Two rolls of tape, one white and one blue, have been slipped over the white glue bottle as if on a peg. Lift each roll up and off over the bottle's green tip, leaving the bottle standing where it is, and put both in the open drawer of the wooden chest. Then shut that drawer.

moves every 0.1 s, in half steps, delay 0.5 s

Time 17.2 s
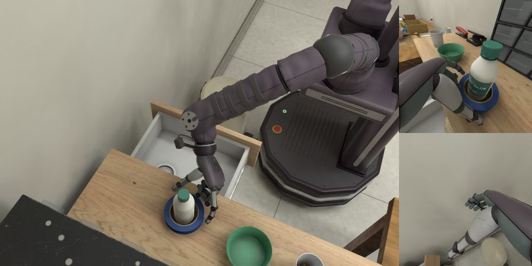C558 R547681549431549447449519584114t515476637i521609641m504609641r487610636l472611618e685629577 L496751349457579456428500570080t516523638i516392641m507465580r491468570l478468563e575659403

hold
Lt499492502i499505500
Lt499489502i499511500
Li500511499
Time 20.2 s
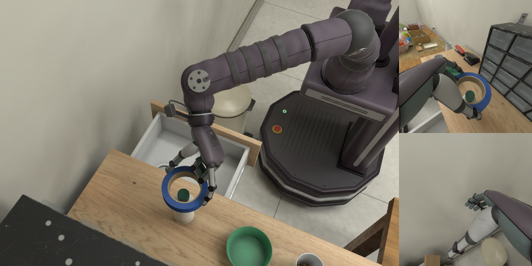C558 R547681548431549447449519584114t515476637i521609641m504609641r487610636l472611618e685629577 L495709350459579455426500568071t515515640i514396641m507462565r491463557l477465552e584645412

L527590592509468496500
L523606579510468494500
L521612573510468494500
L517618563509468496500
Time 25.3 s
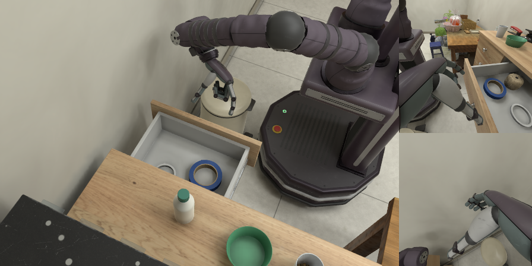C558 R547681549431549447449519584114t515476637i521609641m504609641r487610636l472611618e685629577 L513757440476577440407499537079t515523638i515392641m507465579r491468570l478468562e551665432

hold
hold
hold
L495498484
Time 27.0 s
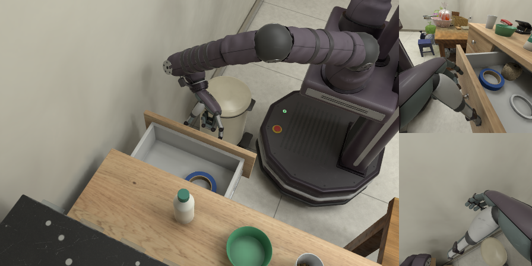C558 R547681549431549447449520584114t515476637i521609641m504609641r487610636l472611618e685629577 L501772417473575440409500541080t512523638i511391640m507465579r491468570l478468562e548674428

R501500498 L455498394i507504501
L458496398
L463496414
L470496431i506505502
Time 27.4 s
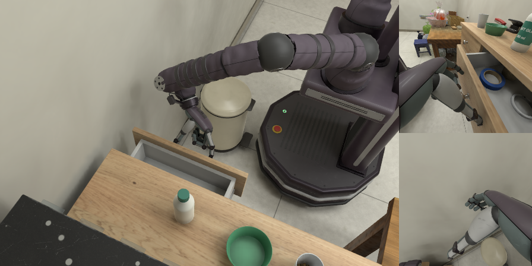C558 R547681549431549447449520584114t515476637i521609641m504609641r487610636l472611618e685629577 L494772399474575439408500540080t515523638i514391640m507465579r491468570l478468562e549677423

L477496448i506505502
L481494454
L484496456
L485496459
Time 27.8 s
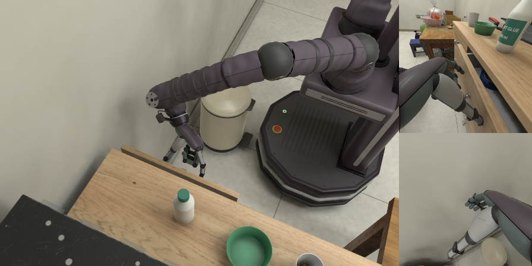C558 R547681549431549447449519584114t515476637i521609641m504609641r487610636l472611618e685629577 L487773384474575439408500540080t516524638i515391640m507465579r491468570l478468562e549681419

L489496470t503500500i505506502
L491496478i506506502
hold
Li508507502
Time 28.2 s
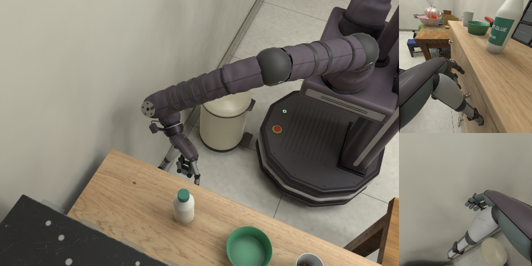C558 R547681549431549447449519584114t515476637i521609641m504609641r487610636l472611618e685629577 L483773377474575439408500540080t516524638i515391640m507465579r491468570l478468562e548684418

Li508508502
L497496485t503497502i504507502
L504486502t502493502i502510502m500500497r500499497l500500497
L516474526495504502500t502493503m500500496r500500496
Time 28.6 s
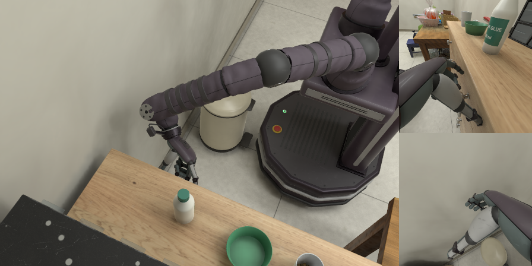C558 R547681549431549447449520584114t515476637i521609641m504609641r487610636l472611618e685629577 L483772375474575440408500540081t513523638i513390640m507465579r491468570l478468562e548685418

L528458559494504504500t503495502i503507502m500500496r500500496l500500497
L541450588t502500500i501500500m500500496r500499496l500499497
R505498503 L547444602495502502500t501506498i500493499m500500505r500500504l500500503
L548444601495500502500
L541452586
L532464566497498501500
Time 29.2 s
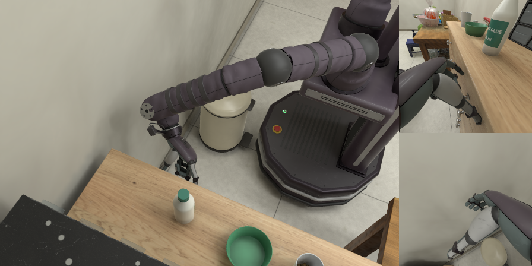C558 R547681548431549447449519584114t515476637i521609641m504609641r487610636l472611618e685629577 L484770377473574439409500540070t514517640i515399642m507465576r491467567l478468560e549681419

L519478539
L509490518
hold
hold
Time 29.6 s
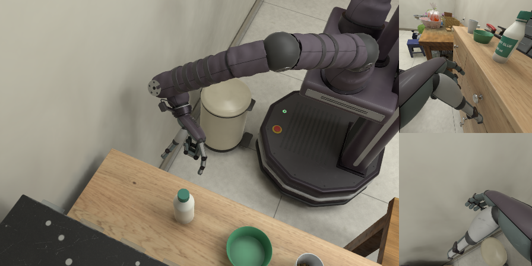C558 R547681549431549447449519584114t515476637i521609641m504609641r487610636l472611618e685629577 L491761393471572437409500542078t515522638i515393641m507466580r491468570l478468562e553669423

R504498502
hold
hold
hold
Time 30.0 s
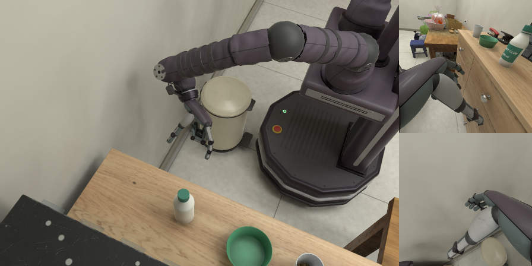C558 R547681549431549447449519584114t515476637i521609641m504609641r487610636l472611618e685629577 L494757400471571436409500541079t515523638i515392641m507465580r491468570l478468562e553667425

hold
hold
hold
hold
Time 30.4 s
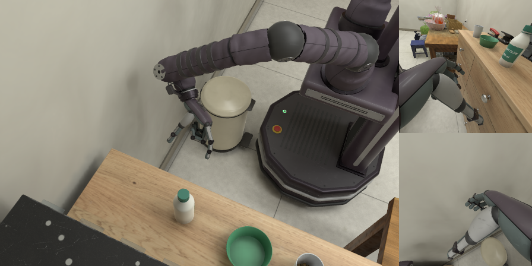C558 R547681549431549447449519584114t515476637i521609641m504609641r487610636l472611618e685629577 L494758400471571436409500541079t515523638i515392641m507465580r491468570l478468562e553667425

hold
hold
hold
hold
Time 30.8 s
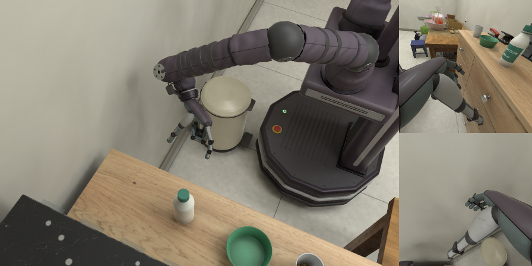C558 R547681549431549447449519584114t515476637i521609641m504609641r487610636l472611618e685629577 L494758400471571436409500541079t515523638i515392641m507465580r491468570l478468562e553667425

done
